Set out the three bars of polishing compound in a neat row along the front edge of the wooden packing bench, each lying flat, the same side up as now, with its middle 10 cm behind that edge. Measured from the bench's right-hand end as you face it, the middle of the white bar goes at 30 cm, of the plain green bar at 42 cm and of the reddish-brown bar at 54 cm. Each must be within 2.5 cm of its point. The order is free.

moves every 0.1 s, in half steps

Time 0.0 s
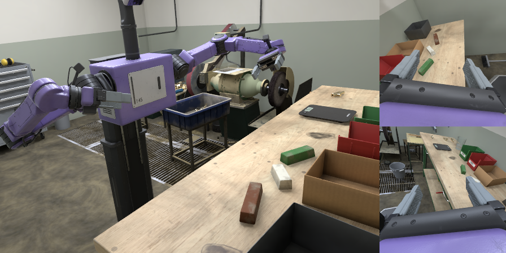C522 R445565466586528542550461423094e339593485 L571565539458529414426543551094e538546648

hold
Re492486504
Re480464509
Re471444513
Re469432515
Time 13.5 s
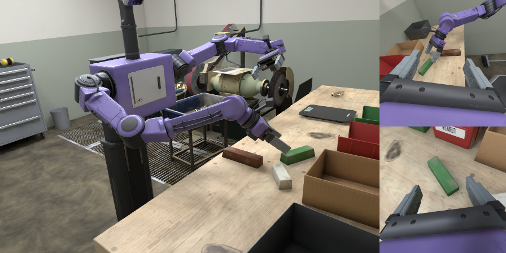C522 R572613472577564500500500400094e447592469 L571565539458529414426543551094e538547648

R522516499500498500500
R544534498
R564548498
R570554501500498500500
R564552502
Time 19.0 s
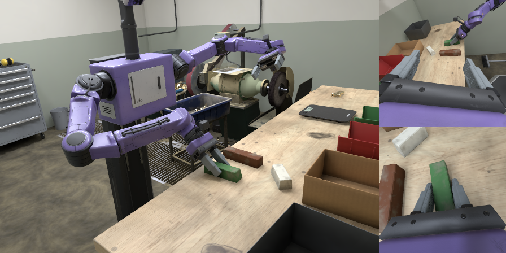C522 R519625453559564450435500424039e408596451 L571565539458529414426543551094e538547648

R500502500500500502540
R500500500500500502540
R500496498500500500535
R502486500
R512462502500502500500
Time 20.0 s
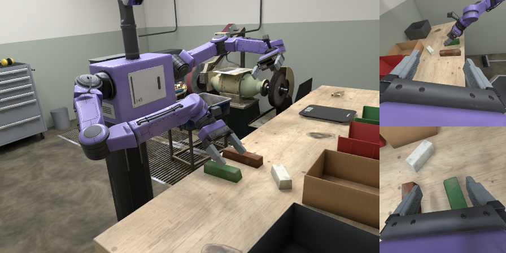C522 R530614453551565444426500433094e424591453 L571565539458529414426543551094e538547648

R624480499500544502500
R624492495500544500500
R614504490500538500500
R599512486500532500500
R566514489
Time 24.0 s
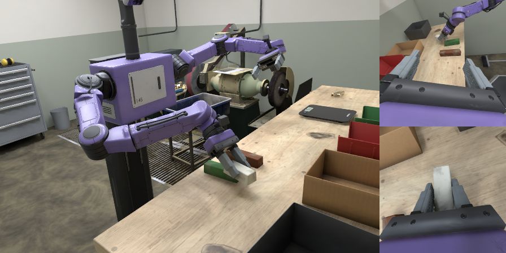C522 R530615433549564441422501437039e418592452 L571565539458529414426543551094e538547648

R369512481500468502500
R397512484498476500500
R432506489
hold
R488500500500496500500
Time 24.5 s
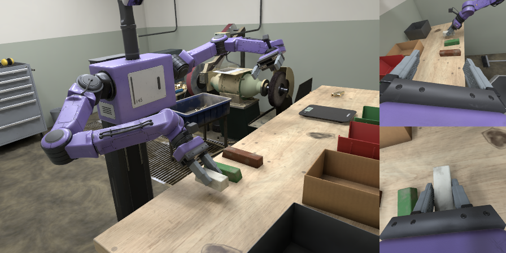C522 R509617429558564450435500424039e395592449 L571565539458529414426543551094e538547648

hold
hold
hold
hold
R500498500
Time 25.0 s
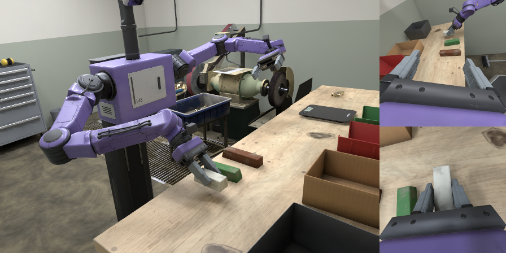C522 R509617429559564450435500424039e394591449 L571565539458529414426543551094e538547648

R496500500
R478506497500502500500
R460514494
R452524494
R456534494
R470536497
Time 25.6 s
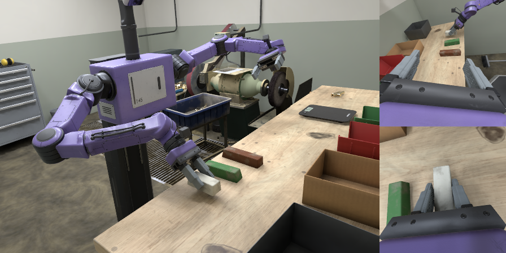C522 R503620428558564450435500424039e387590449 L571565539458529414426543551094e538547648

R484536499
hold
R496514500
hold
hold
hold
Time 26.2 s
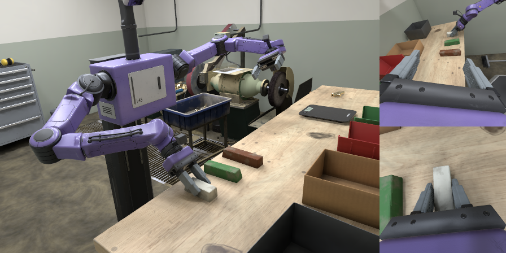C522 R501625428558564450435500424039e385591450 L571565539458529414426543551094e538547648

hold
R498502500500500500540
R500500500500500500540
R500498500502502500540
R498488500500500500526
R490466508502500500500
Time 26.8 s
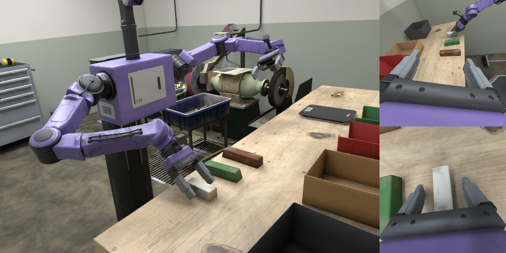C522 R501625428558564450435500424090e385591450 L571565539458529414426543551094e538547648

R479442517502500502500
R467422529510500510500
R454414540515500519500e492458490
R446410548521500525500
R440414554523500527500
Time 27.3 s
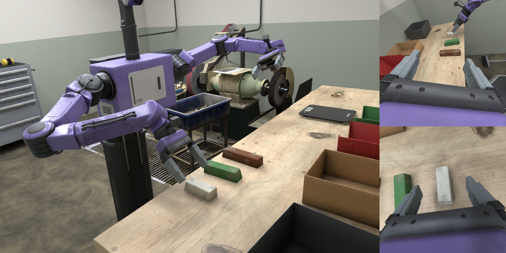C522 R495611433553571454434500424094e383584448 L571565539458529414426543551094e538547648

R442422554523500525500e496444490
R446434548519500521500e494446492
R463454535513500515500
hold
hold
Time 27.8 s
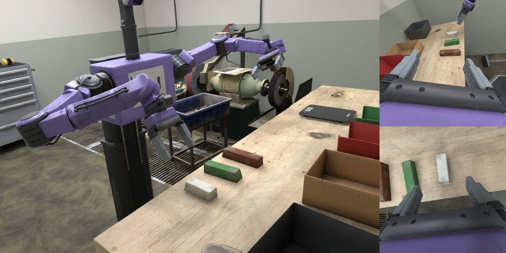C522 R486600441544581462434500425094e382576447 L571565539458529414426543551094e538547648

hold
R498500500
hold
hold
hold
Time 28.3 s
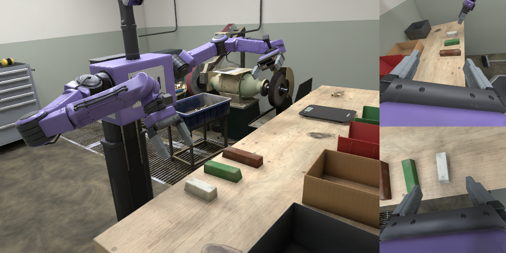C522 R485599442543582463434500425094e382575447 L571565539458529414426543551094e538547648

hold
hold
hold
hold
hold
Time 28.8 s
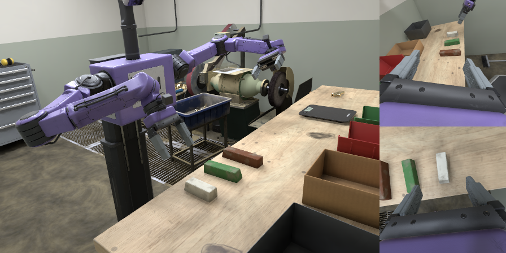C522 R485599442543582463434500425094e382575447 L571565539458529414426543551094e538547648

done
